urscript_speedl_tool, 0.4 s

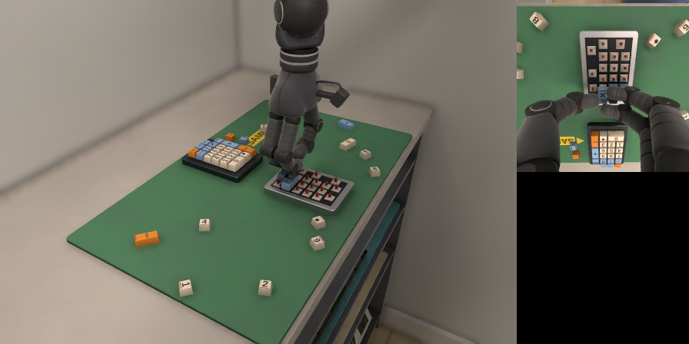R 60 408 649, 0 100 0, -58 0 -82, 5, tips 0 -16 159, 15 14 161, -15 7 158. Base. Camera 458, -1 55 83, 100 1 0

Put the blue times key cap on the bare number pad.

speedl(in_tool([0.000, 0.000, 0.008, 0.00, 0.00, -0.06]), a=5)
rq_move(255)
set_thumb([0.000, 0.000, 0.000])
set_index([0.000, 0.000, 0.000])
set_middle([0.000, 0.000, 0.000])
set_base([0.000, 0.000, 0.000])
